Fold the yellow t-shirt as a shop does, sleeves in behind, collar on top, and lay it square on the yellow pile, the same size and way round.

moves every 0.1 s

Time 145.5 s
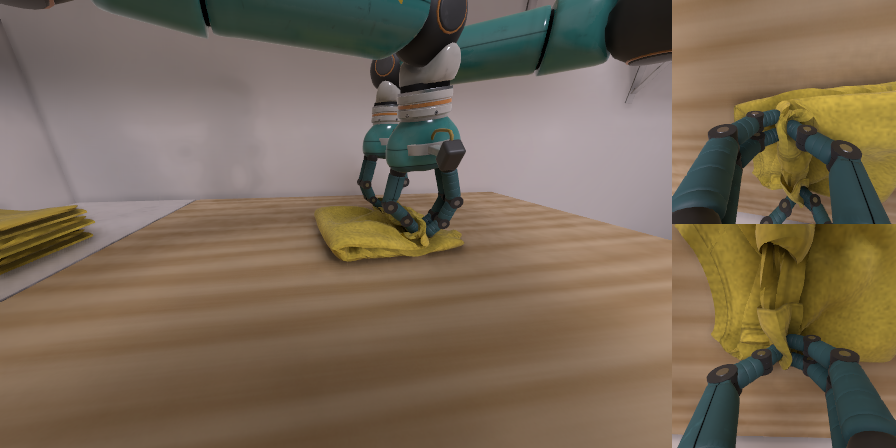C520 R524531363500600500402500478001t500491643i512509645m488509645e585471319 L533531328514598514401514501002t500510643i512489645m488491645e458473286 E482520

Rt500507497i500494498m500494498 L501500501t500492497i500507497m500506498
R502500500t500498500i500502500m500502500 L502500501t500502500i500499499m500498500
R503500501t500491502i500508501m500508501 Lt500509502i500493501m500492501
R503500501t500491502 L503499501t500509502m500492501
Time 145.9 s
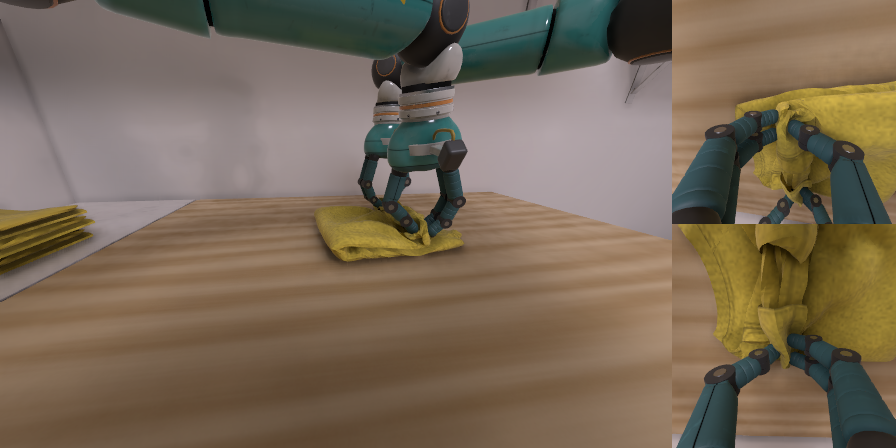C520 R525531364500600500402500478010t500486644i512513646m488513646e586471319 L534531328514598514401514501011t500514644i512486646m488486646e458473286 E482520

R502499501t500487502i500512501m500512501 L503499501t500513502i500489501m500489501
R503499500t500493501i500506501m500506501 L503499500i500494501m500494501
R503499500t500493501i500508501m500507501 L502499501t500512500i500493500m500493500
R503499501 L503499501t500510500m500496500
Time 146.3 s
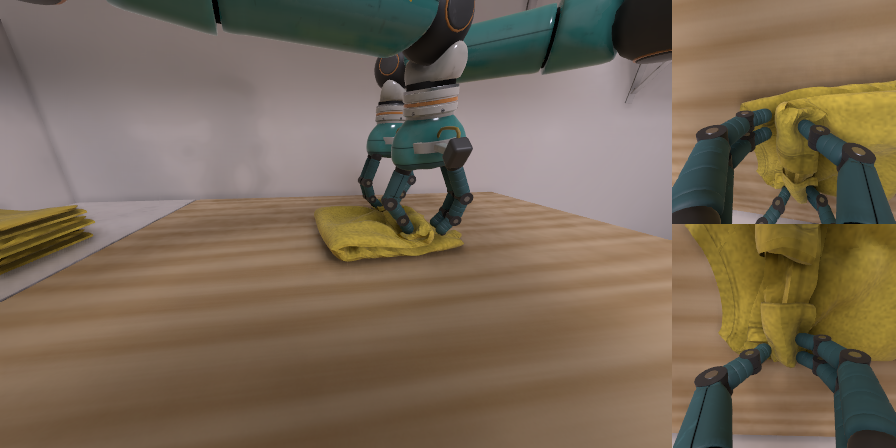C520 R526531364500600500402500478028t500477646i512521647m488522647e587471318 L535531328514598514401514501031t500526645i512478647m488478646e460473286 E482520

R502498501t500494500i500507500m500506500 L503499501t500511500i500494500m500494500
R502497501t500497500i500503500m500503500 L503498500t500509500i500495500m500495500
R503496500t500494500i500506500m500506500 L503497500t500509500i500494500m500494500
R503496500t500497500i500503500m500503500 L503495501t500508500i500494500m500494500
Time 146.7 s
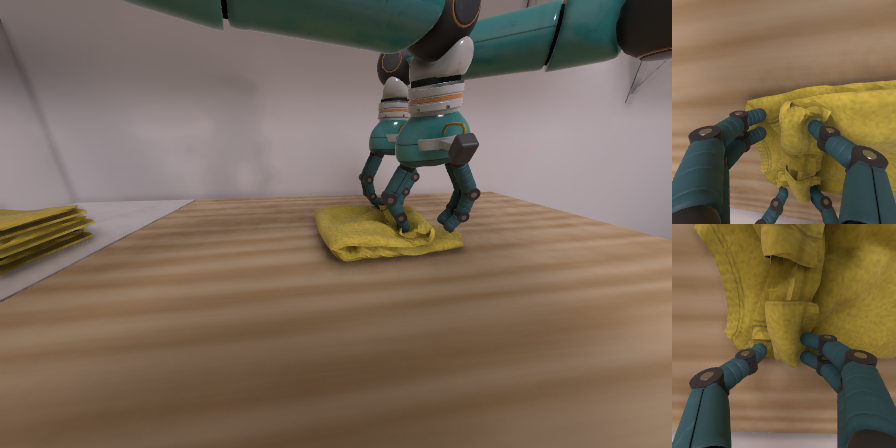C520 R528530364500600500402500478038t500471646i512527647m488527647e588470318 L537530328514598514401514501048t500537645i512472647m488472647e461472286 E482520

R502493501t500494500i500506500m500506500 L502493501t500502500
R502490501t500497500i500503500m500503500 L501490501t500497500i500496500m500496500
R502486500t500496500i500504500m500505500 L501486500
R501483500m500503500 L501483500t500496500
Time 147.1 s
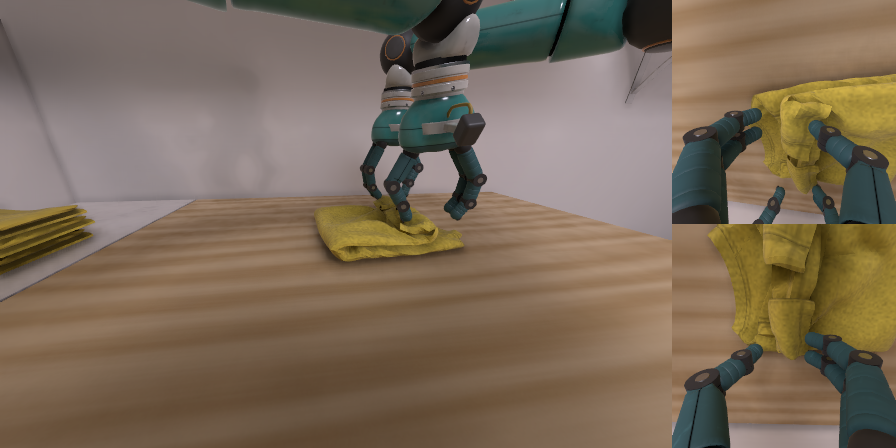C520 R528525364500600500402500478047t500467646i512531647m488531647e588469318 L537525329514598514401514501051t500536645i512468647m488468647e462470285 E482520

R500481500 L501481500
R500482500e499489500 L500481501
R500489500 L500488500
hold
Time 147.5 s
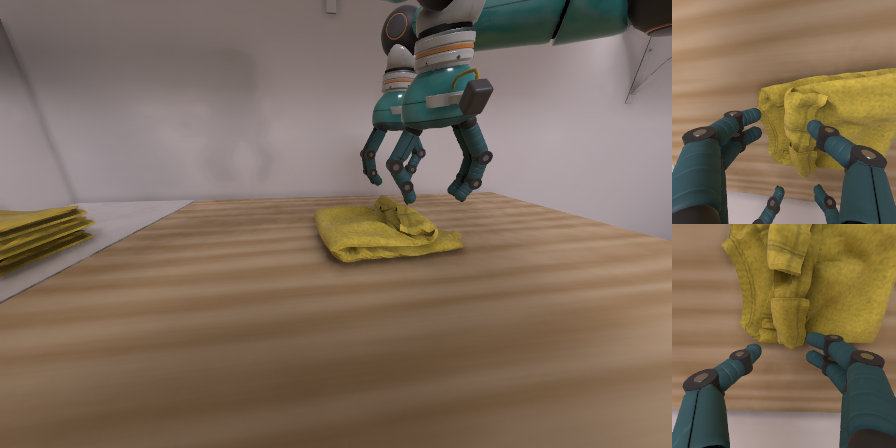C520 R528519364500600500402500478050t500466646i512532647m488533647e588465318 L537519329514598514401514501050t500534645i512467647m488467647e463466285 E482520

hold
hold
R495500499 L495500499
R489500498500500498500 L489500498499500500500t500499500i500501500m500501500
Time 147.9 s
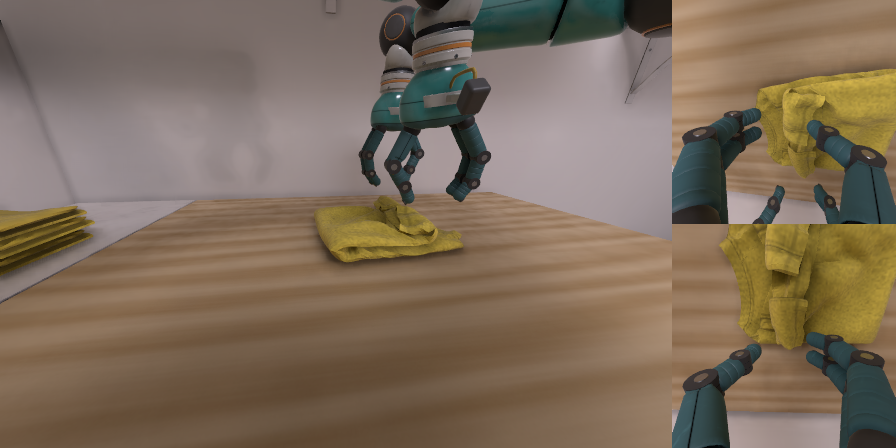C520 R527519364500600500402500478050t500466646i512532647m488533647e587465318 L536519328514598514401514501050t500534645i512467647m488467647e462466286 E482520

R482500497501501497500 L482501496498499499500i500501500m500501500
R477500496501501496500 L477501495498498498500i500501500m500501500
R474500495501501495500 L474500495497498498500i500499500m500499500
R473500495501501495500t500501500m500499500 L473500495497498498500i500500501m500500501
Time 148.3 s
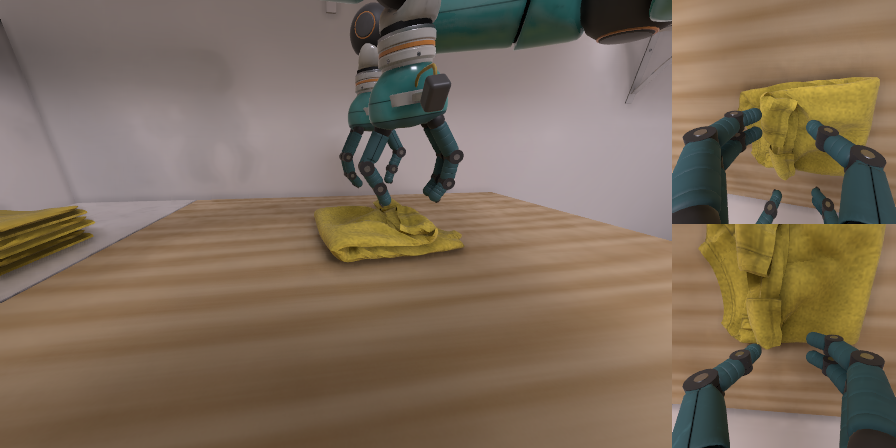C520 R517519362507600501402507480050t500466646i512532647m488533647e579466321 L526519326517598511401517498049t500534645i512468647m488468647e451467287 E482520

R473500495501501496500 L474501494497499498500i500500501m500500501
R474501495501502496500 L475501494497499498500i500501500m500501500
R474501495501502495500 L475501494497498498500
R474501495501501495500i500499500 L475501495497498498500t500499500
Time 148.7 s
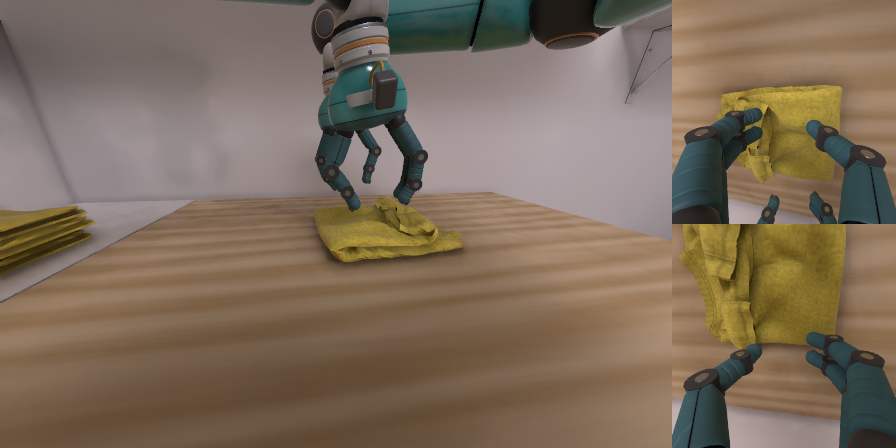C520 R506519360514599503403514482049t500467646i512532647m488532647e566466323 L515519324520598507402520495048t500534645i512468647m488468647e438469286 E482520

R475504495500501496500 L475503495497499498500
R476507495500501496500t500501500m500499500e471500501 L476507495497499499500i500501500m500501500
R478511495501501496500e473501500 L478511495497499499500t500499500
R479513496501501497500 L481513496497499499500
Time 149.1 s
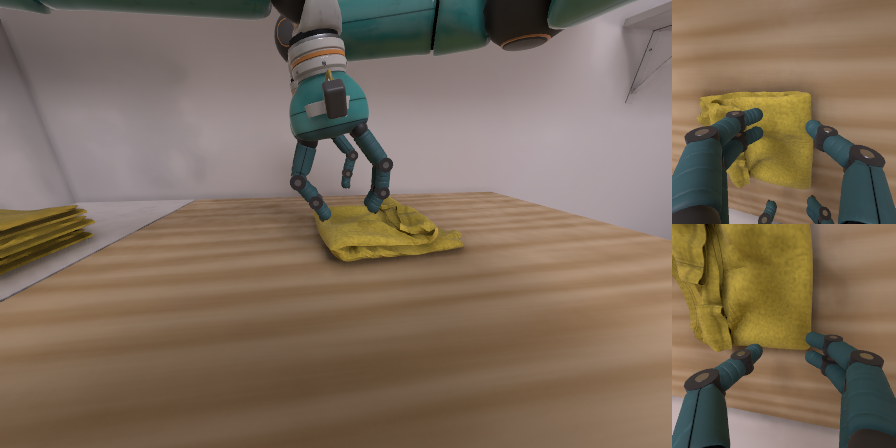C520 R496522358520598503403521484047t500467646i512532647m488532647e554467324 L505522321522598504403522493047t500533645i512469647m488469647e427472285 E482520

R484512497500500498500 L485511497498499499500
R490509498500500498500 L490509497
R495504499 L495504499499499500500
hold
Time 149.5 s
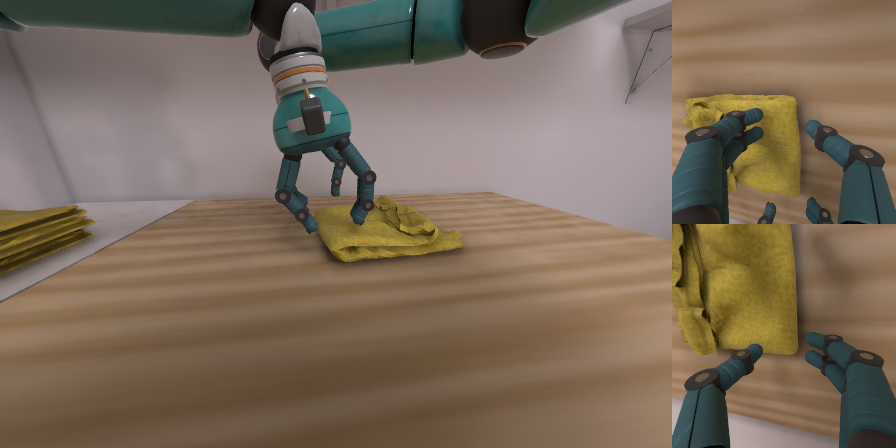C520 R492525357523597503404523484047t500467646i512532647m488531647e547469323 L501525321523597502403523491046t500532645i512469647m488469647e422475283 E482520

L500500500
hold
hold
R500503500 L502503501
R501506500 L503506502t500501500i500499500m500498500
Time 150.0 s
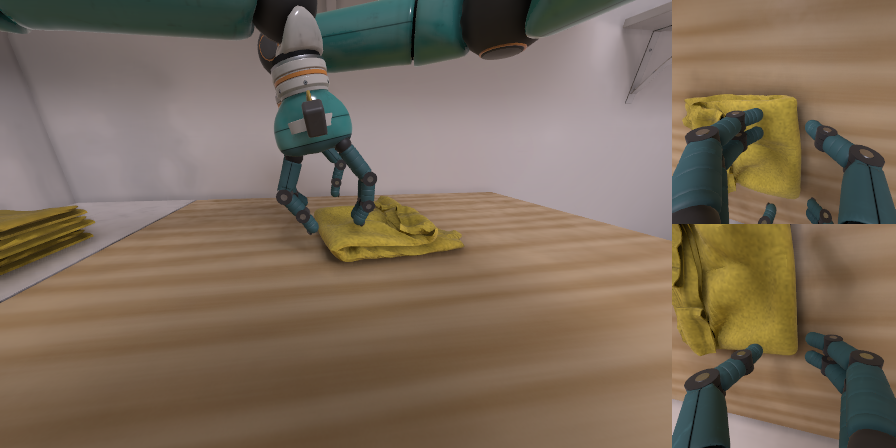C520 R492526357522597503404523484047t500467646i512532647m488531647e547469323 L502526321522597502403523491046t500532645i512469647m488469647e423475283 E482520

R501509501 L505509503500500501500
R500511502 L506510503t500502500i500498500
R500511501 L506511503500500501500t500501500
R500510500 L504511502
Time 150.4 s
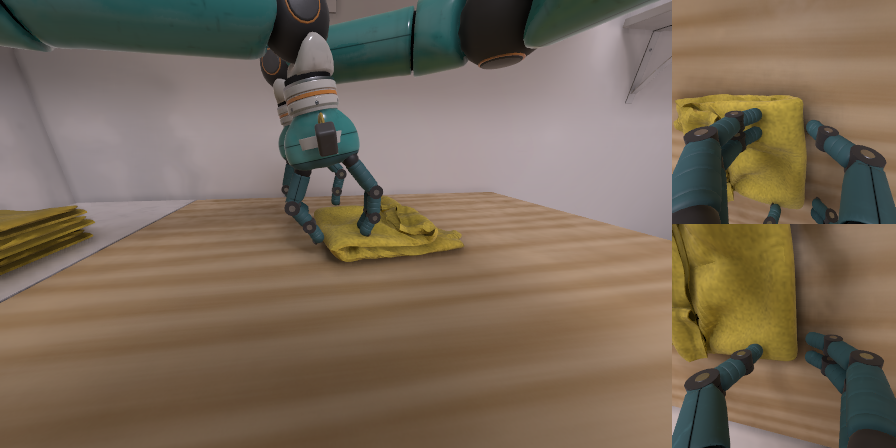C520 R492531357522597503404523484047t500467646i512532647m488531647e547471323 L504531322521598502403521491049t500534645i512468647m488468647e426477284 E482520

R500510500 L503510501
R500510500 L501509501
R500509500 L500508501
R500507500 L500508501
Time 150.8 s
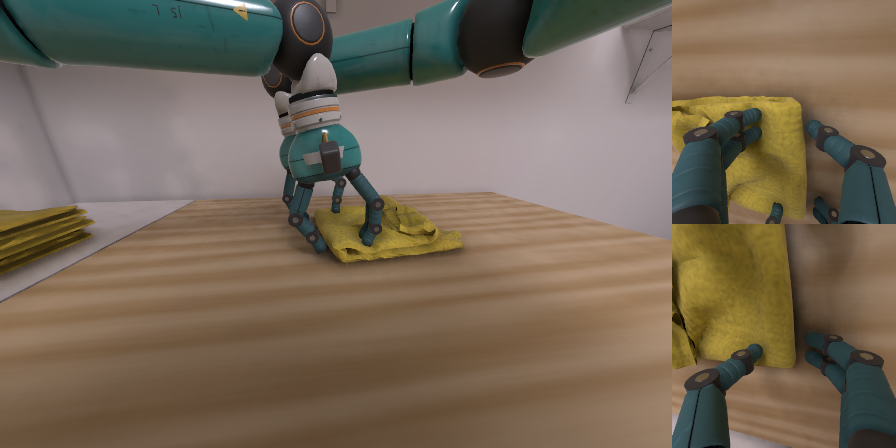C520 R492535357522597503404523484047t500467646i512532647m488531647e547473323 L504535322521598502403521491049t500534645i512467647m488467647e427479284 E482520

R500505500 L501506500
R500505500 L501504500
Lm500499500
hold
Rm500502500 L500504500i500499500
Lt500501501
Rt500502499i500500501m500501500 L501504500i500501500
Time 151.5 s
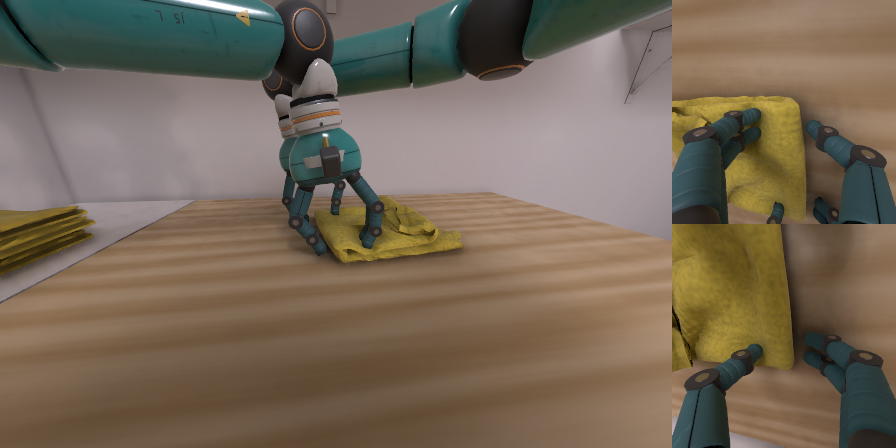C520 R492535358522598504404522484045t500467646i512530646m488530646e547474323 L504535323520598502403521491049t500533645i512467647m488467647e427479284 E482520

R502503500t500505499i500498500m500498500 L502503500t500497500i500504500m500503500
R503502500500500498500t500509498i500494499m500494499 L503503500500501499500t500491499i500508499m500508499
R504502501t500515496i500489498m500489498 L503503500500501498500t500482496i500513497m500514497
R504501501500500498500t500515496i500488498m500488498 L503502500500500498500t500481494i500515496m500515496
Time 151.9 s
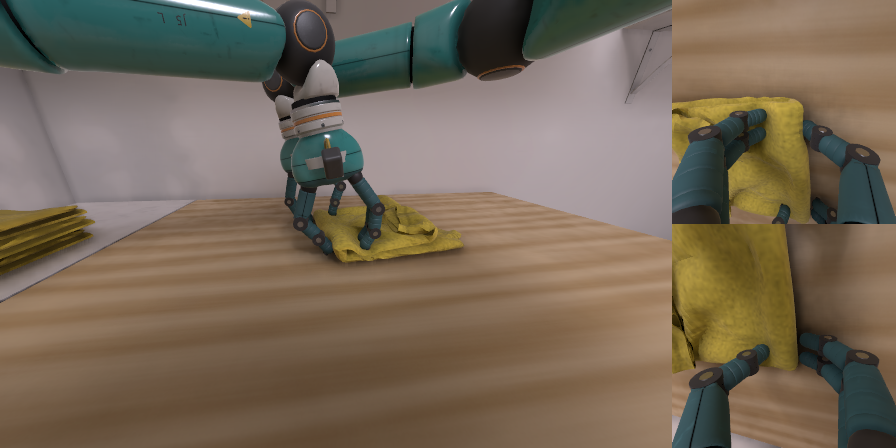C520 R493536358523597504404523484028t500478643i512523645m488523645e547474323 L505536322522598502403522492030t500522643i512476645m488475645e427480284 E482520

R503500501500500498500t500514496i500488498m500488498 L502501500500499498500t500480494i500517496m500517496
Rt500494503i500504502m500504502 L502500500500500498500t500490497i500511498m500511498
R501500500501500499500t500496503i500502502m500503502 L502500500t500498501i500505500m500505500
R502500500501500498500t500498502i500501501m500502501 L503501500500500499500t500502502i500501501m500502501
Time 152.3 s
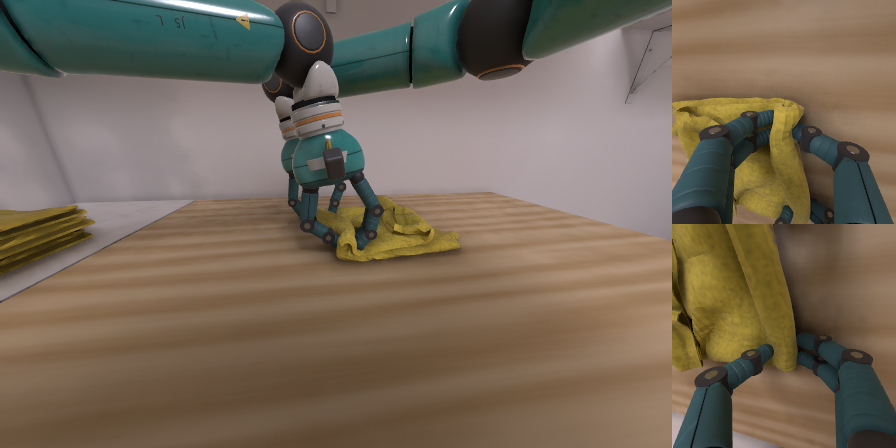C520 R493536358525597504405526484024t500480644i512521646m488521646e547474323 L506535323524597502403524492011t500513641i512485644m488484644e427480284 E482520

R503500501t500501500i500499500m500499500 L503501500t500504502i500499501m500500501
R502501501500500499500t500498501i500501501m500501501 L503501500500500498500t500506503i500496502m500497502
R503501500500500499500t500501500i500498500m500499500 L503500501t500508503i500494502m500495502
R502501500500500498500t500506499i500495499m500495499 L502501501500500499500t500505503i500496502m500496502
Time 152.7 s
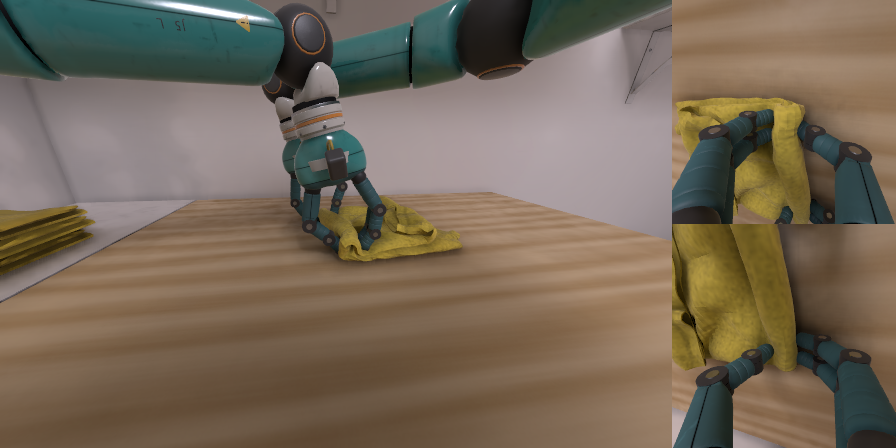C520 R495535358527596505405528484022t500481645i512520646m488520646e547474323 L507535323526597502404526491021t500520644i512482646m488482645e427481284 E482520

R503501500t500512496i500490497m500490497 L503501500500500499500t500499500i500501500m500501500
R502500500500500499500t500514495i500489496m500489497 L503501500500500499500t500492498i500506499m500505499
Rt500509497i500492498m500492498 L502501500500500499500t500488496i500509498m500508498
Rt500503500i500497500m500498500 Lt500491497
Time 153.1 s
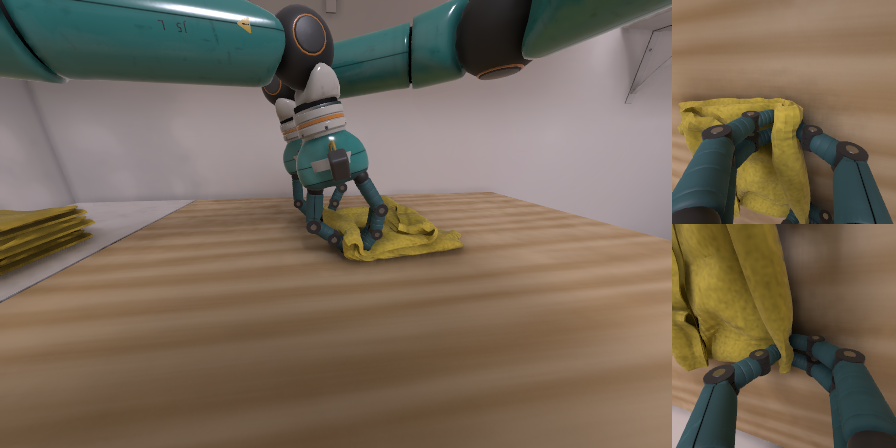C520 R495536358529596505406529485006t500490642i512512644m488512644e546474323 L508536323527596502404528491011t500514643i512486645m488485645e427482284 E482520

Rt500499501i500499501m500500501 Lt500496499i500504499m500504499
Rt500498501i500500501m500501501 Lt500499500i500502500m500502500
Rt500498501m500501501 Lt500501501i500500501m500501500
Rt500498501i500501500m500501501 Lt500502501m500500501
Rt500498501i500501500m500501501 Li500500501
Rt500498501 Lt500501501m500500501
Ri500501501m500501501 Li500499500
Rm500501500
Rt500499501
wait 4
Lt500501500
hold
hold
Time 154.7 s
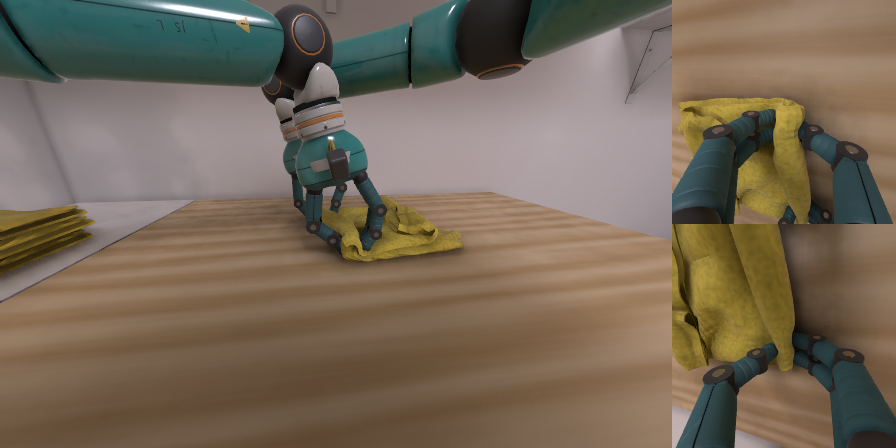C520 R495535358529596505406529485013t500485645i512515647m488516646e546474323 L508535323527596502404528491016t500517645i512485646m488484646e427482284 E482520

hold
Lm500499500
Lt500499500
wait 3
R501500501 L501501500t500499500i500501500m500501500
R502500501t500503500i500496500m500497500 L502501500t500494498i500505499m500505499
Rm500496500 Lt500486494i500511496m500511496
R501501500 Lt500478489i500516493m500516493
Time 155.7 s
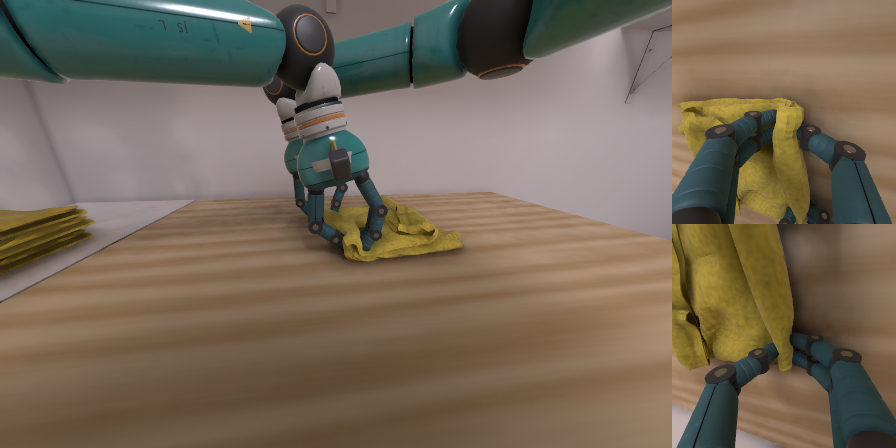C520 R496535358529596505406529485009t500487645i512513647m488514646e547474323 L509535323528596502404528491008t500512644i512488645m488487645e428482284 E482520

Rt500504499i500496499 Lt500478489i500517493m500517493
Rt500513495i500490496m500491497 L500501500
Rt500519491i500485494m500487495
Rt500519490i500484493m500486494
Rt500522488i500482492m500484493 Li500516493
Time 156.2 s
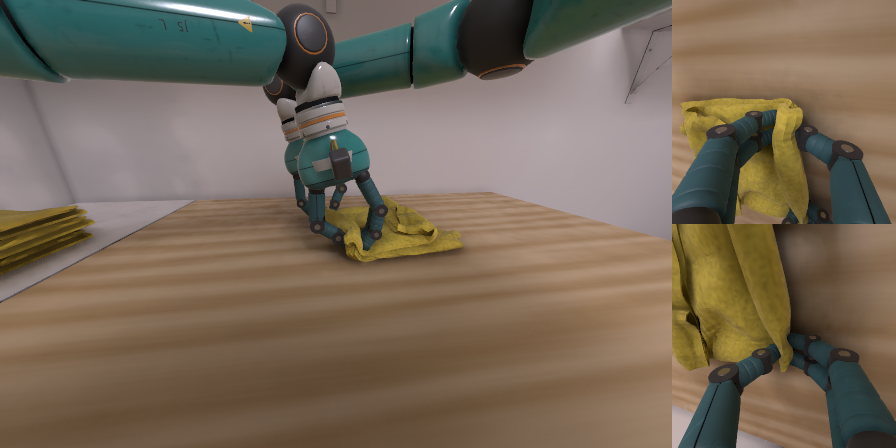C520 R496535358529596505406529485002t500491644i512510646m488510646e547474323 L509535323528596502404528491005t500510643i512489645m488488645e428482284 E482520

Ri500481491m500483492
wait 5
R501497500500500501500 L501498501500500501500
R503494500500501502500 L502495501500499502500
R504490501500501503500 L504491501500499503500
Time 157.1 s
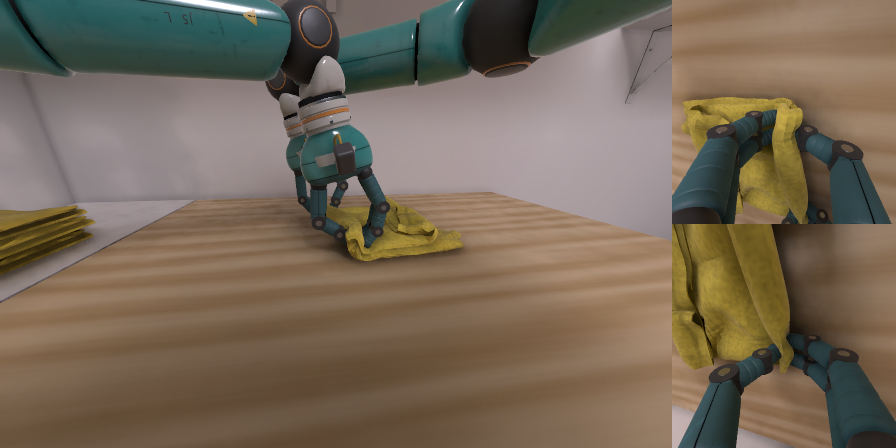C520 R496534358527596504405527485002t500491644i512510646m488510645e548473323 L509534323526597502404526491005t500510643i512489645m488488645e429481284 E482520

R505488501499501503500 L505488500500499503500
R506484501499501504500 L506484500500499504500
R507482500499502505500e517488501 L506482500499499505500
R508479500499502506500 L506479499499499505500
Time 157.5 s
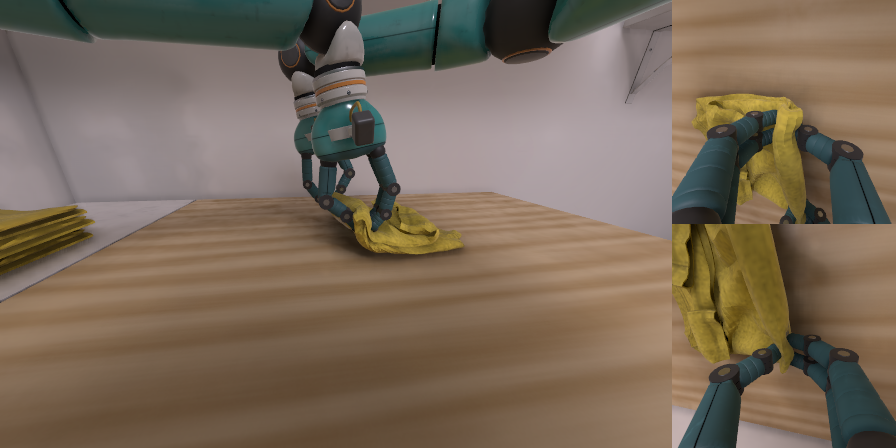C520 R499527358520598503403521487002t500491644i512510646m488510645e554470324 L512527323520598502403520489005t500510643i512489645m488488645e433475286 E482520

R510476499499502506500 L505477498500500505500m500516493
R512473497500503506500 L505473495500502506500
R514470496500504505500 L505470493500503506500
R515469494499504505500 L505469491499504506500m500516494
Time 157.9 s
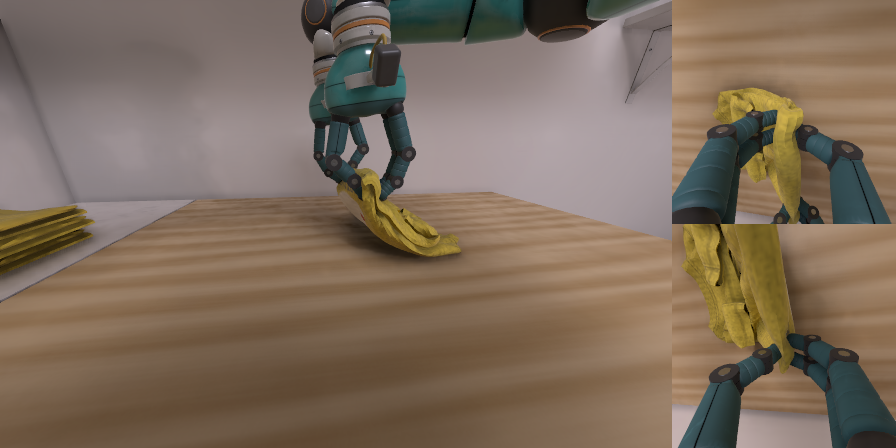C520 R504514357512599501401512492002t500491644i512510646m488510645e564464323 L514515320511599501401512492004t500511643i512489645m488489645e439466287 E482520

R515470492499505506500 L504470489499504506500
R512473490500505506500 L503472488500504505500t500481490
R509476489500505505500 L503475488500505505500i500516493m500516493
R505479488500507504500 L500479488500508505500
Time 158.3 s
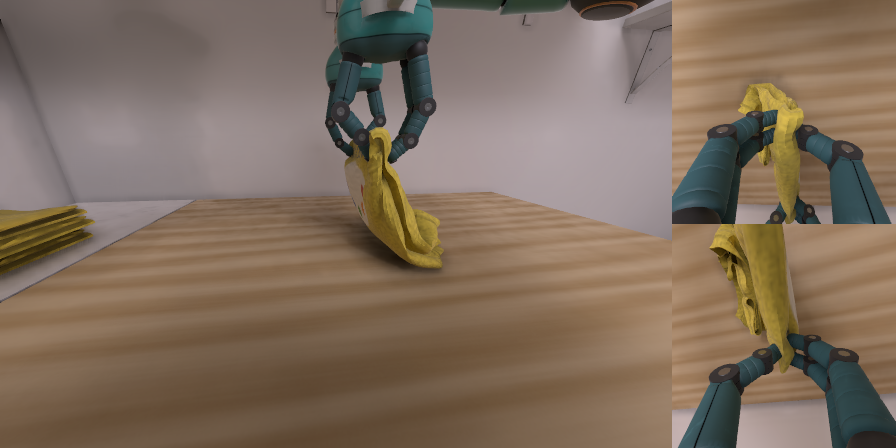C520 R509503352503600501400503499002t500491644i512510646m488510645e574460322 L515503315504600500400504500004t500511643i512490645m488489645e444458286 E482520

R502482488500510503500 L497482488500510504500t500480490
R500484486500511502500e508490497 L492484486500511503500e493486497
R500485485500512502500 L488486485500511503500e487479496
R500486484501512503500 L485487484501512503500e483476493
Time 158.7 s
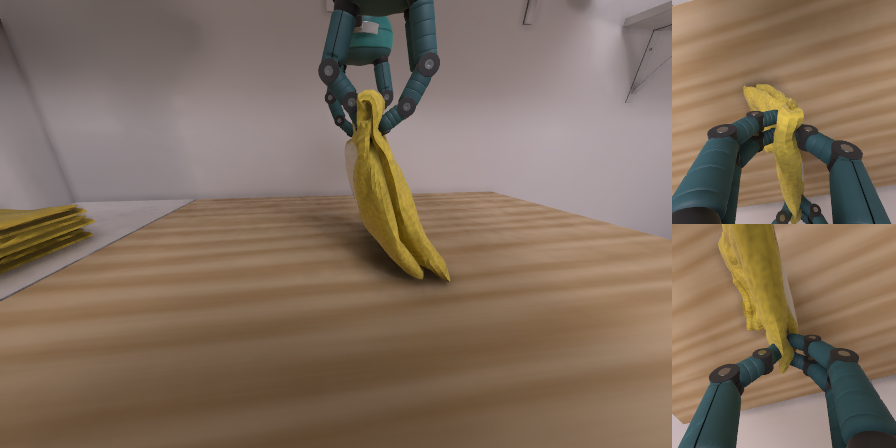C520 R509496346499600501401499517002t500491644i512510646m488510645e578456320 L511496309499600501401499516004t500511644i512490645m488489645e442450285 E482520

R500488483501512503500 L483487483501512503500t500480489i500516493e482479493
R499488482500511503500 L480488483500512503500e480483493
R499490482500511502500 L478489483499511503500e478488493
R498488482501512502500 L477488485500511503500e479481490
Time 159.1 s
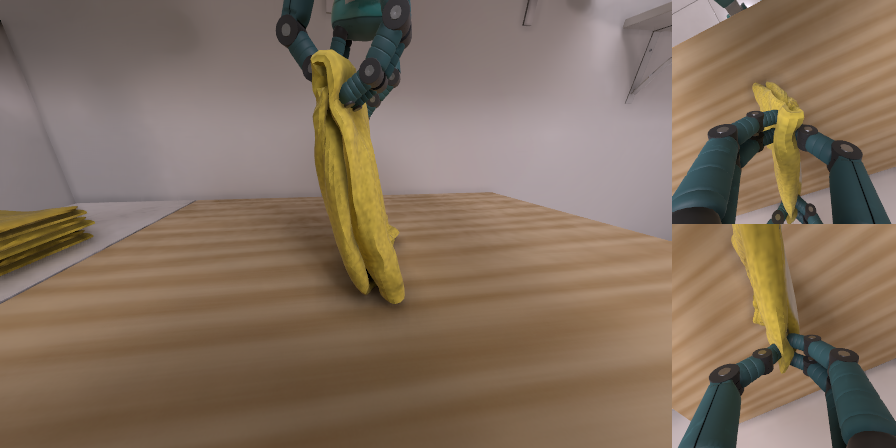C520 R509491338495600503406495533001t500491644i512510646m488510645e582453319 L502491301495600503406495533004t500511644i512490645m488489645e433443282 E482520

R498490481500512503500 L477490485500512503500e479482489
R498488482500511503500 L477488486501512503500e480489491
R498489482501511502500 L477489488500512503500e480494492
R497488483501512502500 L478489491500511503500
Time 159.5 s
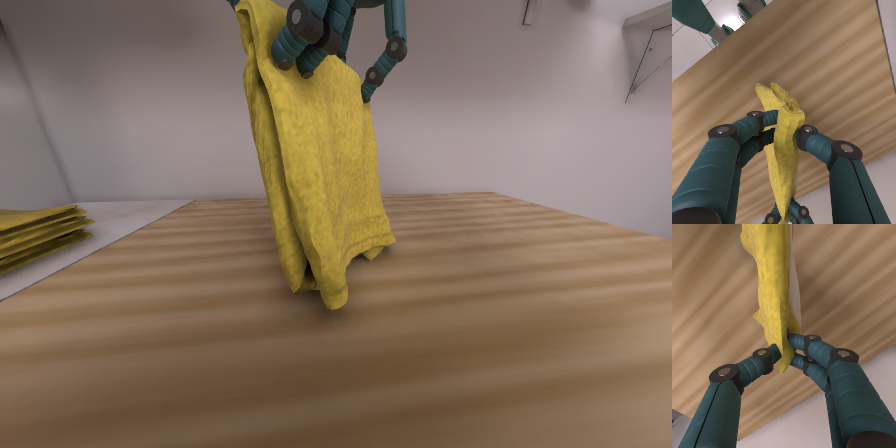C520 R508486330492600505413490549001t500491644i512510646m488510645e584450317 L492486296492600505414491550004t500511644i512490645m488489645e424437278 E482520

R496488483501512503500 L480488492501511503500e483488489
R496488483502511503500 L481487492502512503500e483483486
R496488483502511502500 L480488492502512502500e482486486
R494489483502512502500 L480488494502511502500
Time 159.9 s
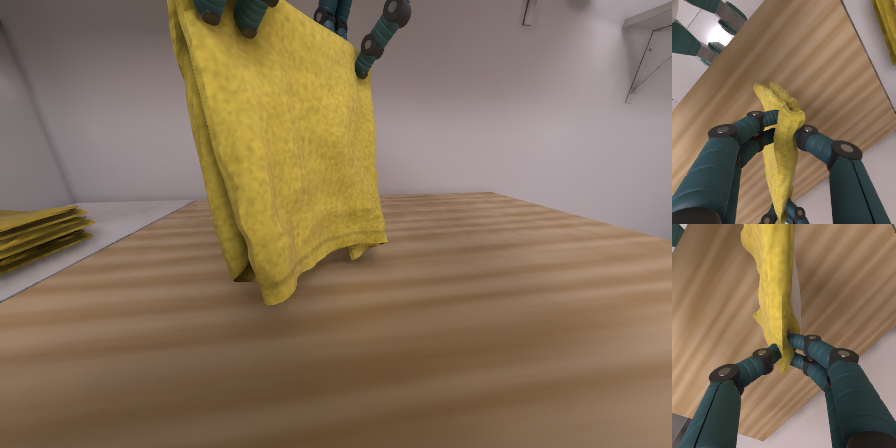C520 R506481322489599510424485563001t500491644i512510646m488510645e584447316 L483481293490599510424486564004t500510643i512490645m488489645e417432273 E482520

R492489483502512502500 L480488494502511502500
R492489483502511502500 L479489494502511503500
R491488483502511502500 L479488494502511503500
R490488483502511501500 L480488494502511502500e481492483
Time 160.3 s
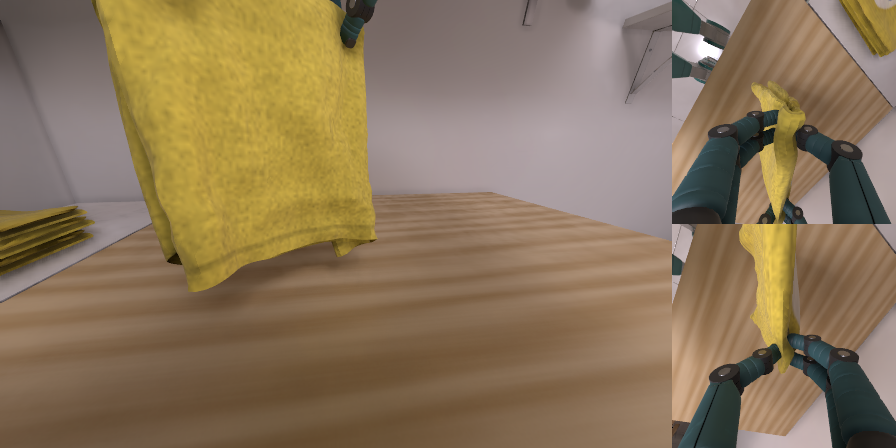C520 R502476315488598515437481575001t500491644i512510646m488510645e581443316 L474476290488598515437481575004t500510643i512490645m488489645e409430268 E482520

R490489484502511501500 L480489495502511502500e481488480
R490490484502510502500 L481490495502511502500e483492482
R491491486502510502500 L483491496502510502500
R492493488502509501500 L485492497502508502500
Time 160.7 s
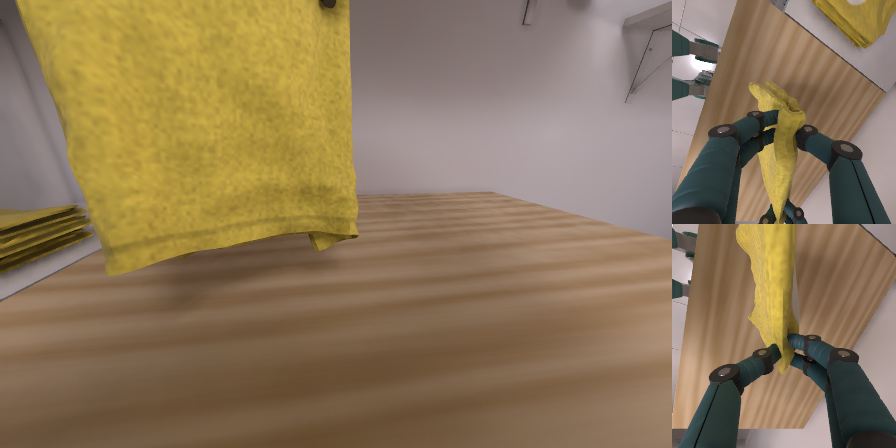C520 R498471308489597520450477583001t500491644i512510646m488510645e574437316 L466471289488597520450477583004t500510643i512490645m488489645e402427260 E482520

R492492490502507501500 L487492498502507501500
R493494491501505501500 L488494498501506501500
R495495492501505501500 L490495498501505501500
R496496494501504501500 L493496499501504501500
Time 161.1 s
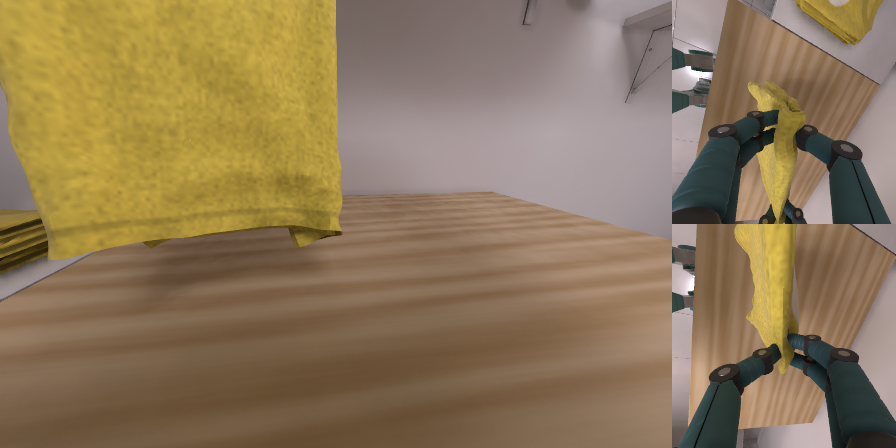C520 R495469304489597523457474587001t500492644i512510646m488510645e570434315 L461469288489597523457474587004t500510643i512490645m488489645e397427256 E482520

R497497496500503501500 L494498499500503501500
L497499500
hold
R500500500
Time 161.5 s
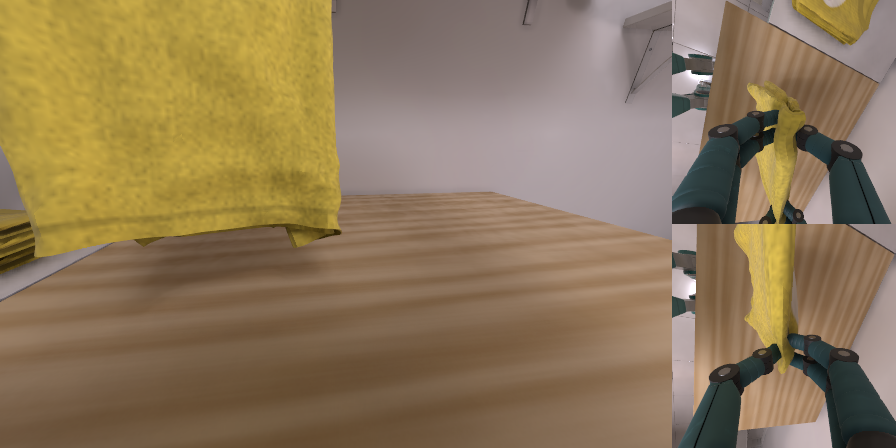C520 R494468304489597523459474587001t500492644i512510646m488510645e569433315 L460468288489597523459474588004t500510643i512490645m488489645e396427255 E482520

hold
hold
E507494
E530477
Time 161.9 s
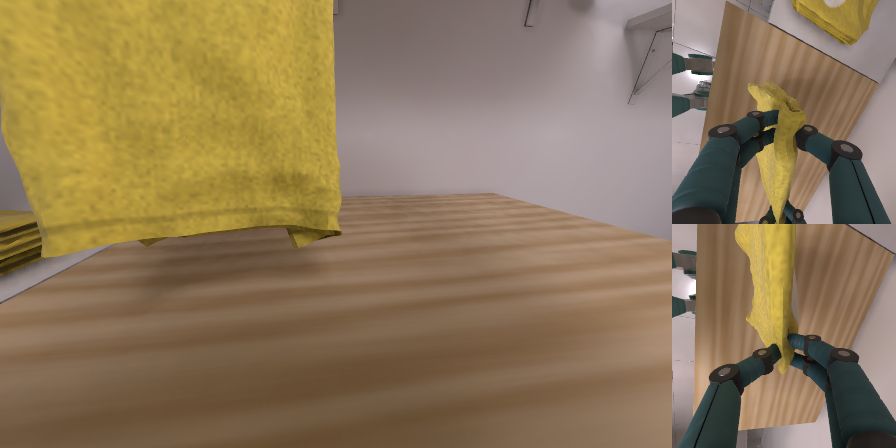C519 R495468304489597523460474588001t500492644i512510646m488510645e570433314 L461469288489597523461474588004t500510643i512490645m488489645e397428257 E483519

E560454
E585435
L499500500 E590431
E572444
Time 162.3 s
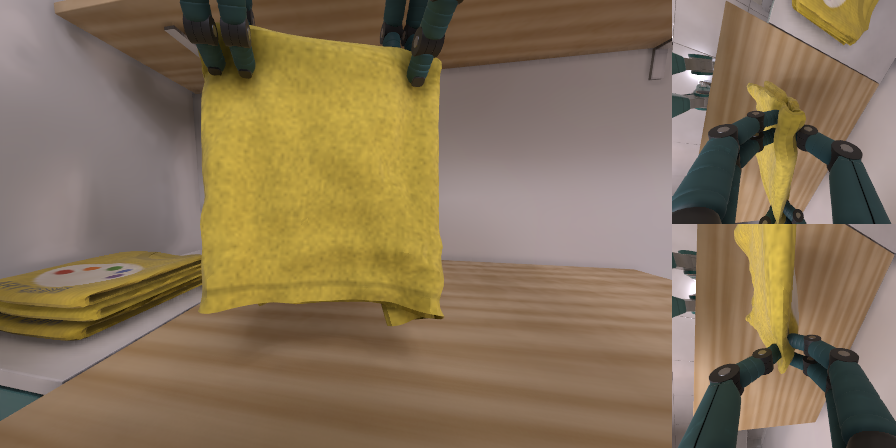C504 R521475303497597526491474596001t500491644i512510646m488510645e596440288 L484475299497597526492474596004t500510643i512490645m488489645e413434291 E502505

hold
hold
hold
hold
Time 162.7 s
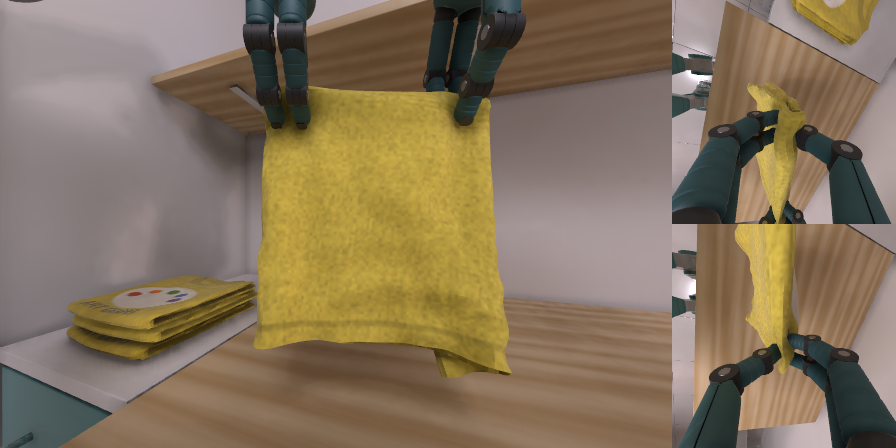C500 R529477301500597526501474597001t500491644i512510646m488510645e601441279 L492477302500597526501474597004t500510643i512490645m488489645e420436300 E508500

hold
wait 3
B500500508
B500501524
B500503541
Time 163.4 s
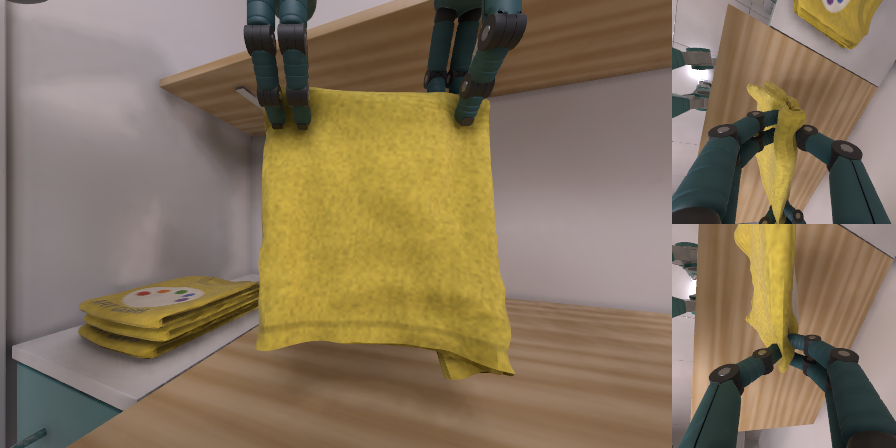C500 R529477301500597526501474597001t500491644i512510646m488510645e601442279 L492477302500597526501474597004t500510643i512490645m488489645e419436300 E508500

B499504554
B499504562
B500504565
B500503561
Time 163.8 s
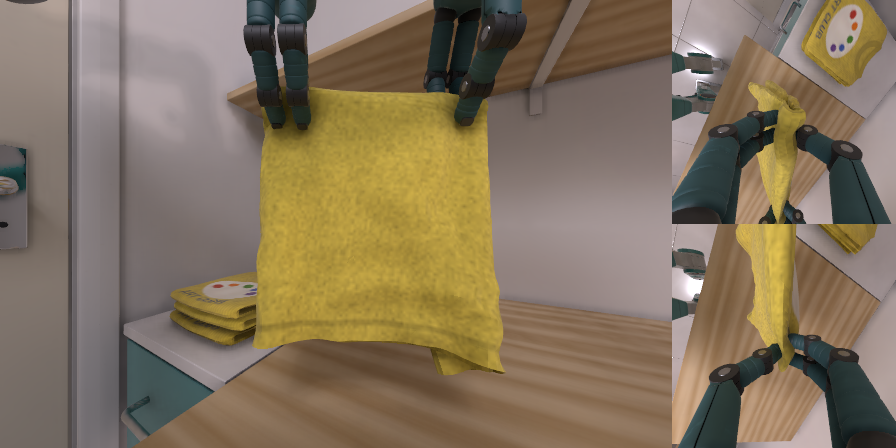C499 R529477301500597526501474597001t500491644i512510646m488509645e601442279 L492477302500597526501474597004t500510643i512490645m488489645e420436300 E508500

B500503552
B500502538
B500501521
hold
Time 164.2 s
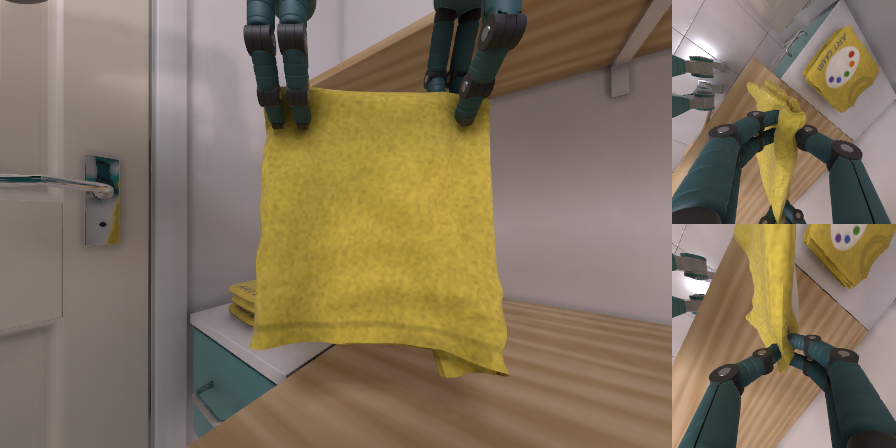C500 R529477301500597526501474597001t500491644i512510646m488509645e601441279 L492477302500597526502474597003t500510643i512491645m488489645e420436300 E508500

hold
hold
hold
hold
L500500500
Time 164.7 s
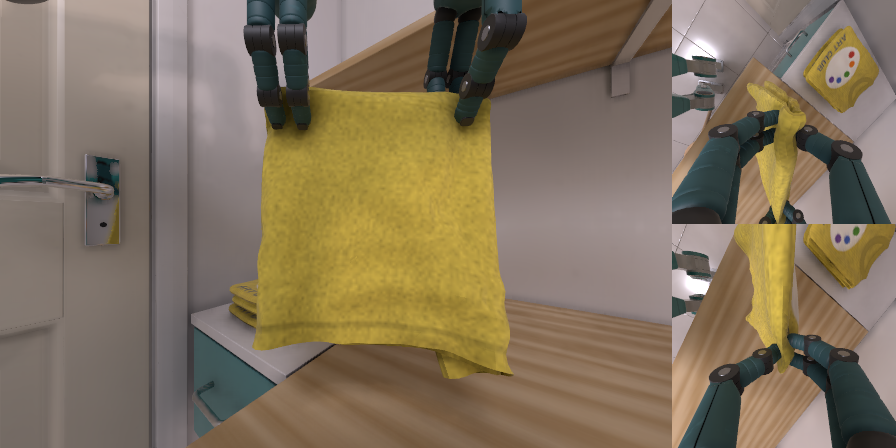C500 R529477301500597526501474597001t500491644i512510646m488509645e601441279 L492477302500597526502474597003t500510643i512491645m488489645e420436300 E508500

E503510
E508531
E514554
E516563
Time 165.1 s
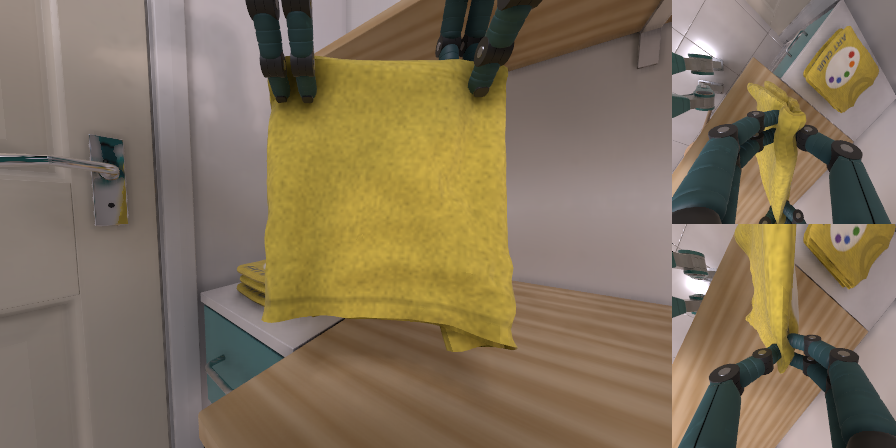C506 R531474299501597526504474597001t500491644i512510646m488509645e603439275 L494474301500597526504474597003t500510643i512491645m488489645e422433302 E510506

E512550
hold
hold
hold
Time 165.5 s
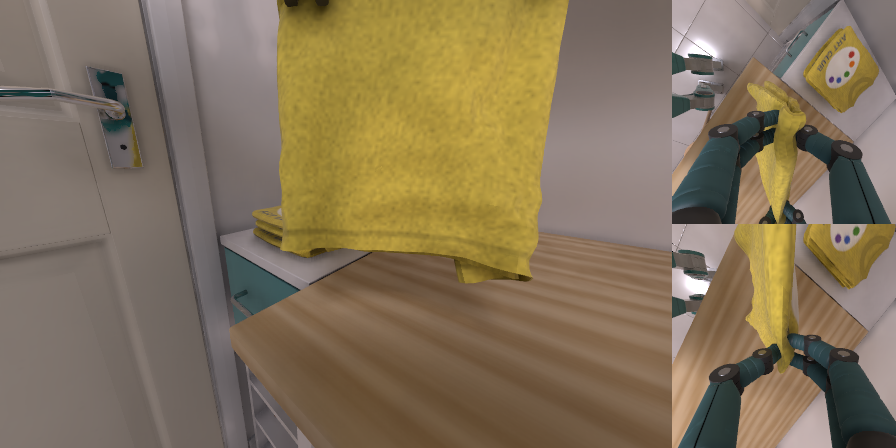C515 R534470297502597526508474596001t500491644i512510646m488509645e605435270 L497470300502597526508474596003t500510643i512491645m488489645e425429304 E512516

hold
hold
hold
R498499502500501500500 L498499503501501500500
R496499505501501500500e496493499 L496499507
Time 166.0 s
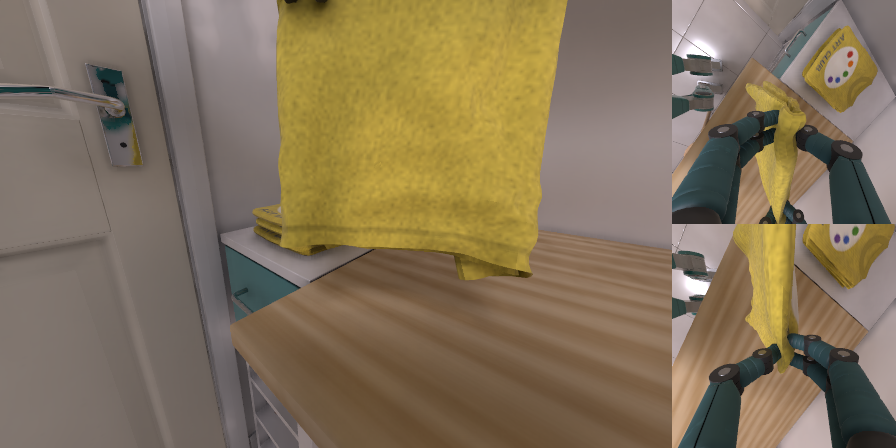C515 R534470298502597526509474596001t500491644i512510646m488509645e604435270 L497470301502596526509474596003t500510643i512491645m488489645e425429304 E512516

R493499508502502500500e494489498 L494498511501502500500
R492498509502503500500e492490500 L492498514502503500500
R491497511503503500500 L491497517503503500500
R490497514504504500500 L490497520504503500500
